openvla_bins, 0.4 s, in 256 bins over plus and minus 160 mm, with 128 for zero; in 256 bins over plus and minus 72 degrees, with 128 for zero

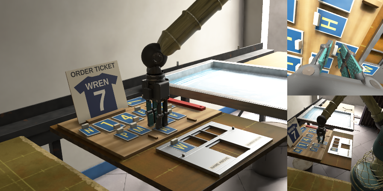R 49 90 1162, 6 95 29, 68 18 -71, 27. Base. Camera 471, -5 -95 -30

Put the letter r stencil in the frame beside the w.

128 128 128 128 129 128 1 128 128 128
